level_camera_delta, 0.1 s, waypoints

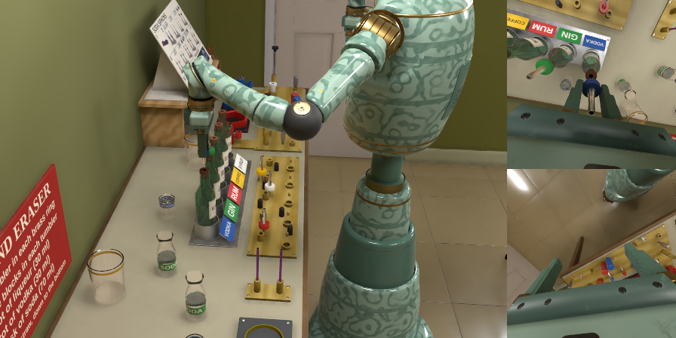R 373 719 2165, 1 100 -1, -41 0 -91, 110. L -125 746 1404, 0 100 -1, -7 -1 -100, 29. Base. Camera 1011, 0 50 87, 100 -1 0

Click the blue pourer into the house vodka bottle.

R501499500501501501500 L502501500501501500490 B500499500
